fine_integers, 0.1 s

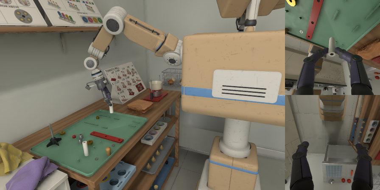R 284 14 329, 0 0 -100, 0 100 0, 126, tips 0 -74 146, 0 74 147. L -51 627 166, 15 -26 -95, 85 53 -1, 13, tips 0 14 146, 0 -16 146. Base. Camera -770 26 518, 83 46 -33, 47 -88 -5
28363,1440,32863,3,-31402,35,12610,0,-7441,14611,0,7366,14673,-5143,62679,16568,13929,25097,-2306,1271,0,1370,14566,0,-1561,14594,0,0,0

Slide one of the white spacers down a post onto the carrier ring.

28364,1446,32861,4,-31400,22,12610,0,-7436,14613,0,7360,14675,116,63322,18013,12754,25521,-2138,0,0,14,13996,0,512,13659,-1,-3,0
